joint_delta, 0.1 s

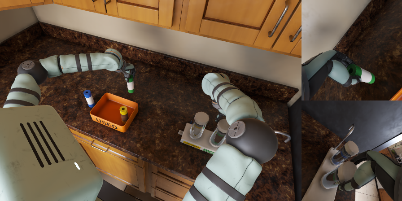R joints 126 44 -135 74 151 -111 175, 551 -308 172, 0 0 -100, -28 -96 0, 63, tips 13 2 105, 18 78 105, 4 77 106. L joints 94 59 -83 85 91 -68 71, 633 193 144, -1 0 -100, -100 4 1, 27, tips 13 -19 104, 19 -58 105, 3 -59 105. Torso joints 273. Base. Camera 78 -210 777, 57 29 -77, 46 -89 1

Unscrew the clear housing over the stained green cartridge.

R499499501499500499499499t500500500i500500500m500501500 L507434513478499507475486t502479494i499514496m500508498 B500500500
